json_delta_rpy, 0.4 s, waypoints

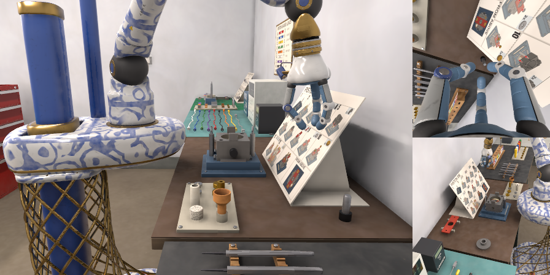R 460 -358 210, 15 -4 -99, 94 -30 15, 27, tips 0 -21 146, 18 11 147, -18 11 147. Base. Camera 79 -943 337, 22 95 -24, 97 -23 -1

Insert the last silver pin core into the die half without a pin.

{"arm": {"position": {"x": 20.4, "y": -31.0, "z": 23.2}, "rotation": {"roll": 0.6, "pitch": 2.2, "yaw": -34.4}, "thumb": {"thumb_x": 0.0, "thumb_y": -0.4, "thumb_z": 0.0}, "index": {"index_x": -0.1, "index_y": -0.1, "index_z": 0.0}, "middle": {"middle_x": -0.1, "middle_y": 0.0, "middle_z": 0.3}}, "base": {"forward": 0.1, "left": 0.0, "turn_left": 0.0}}
